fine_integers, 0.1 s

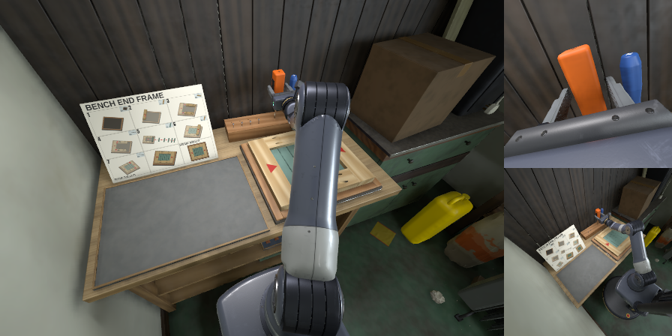R 774 -271 220, 100 -9 1, -9 -100 1, 64. Base. Head -20 49. Camera 15 125 680, 62 -23 -75, -35 -94 0
77378,-27090,22027,21558,-787,21865,6368,0,0,0,-3539,8496

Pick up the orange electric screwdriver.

79274,-27233,22108,21527,-758,21849,6368,-2,6,1,-3521,8475
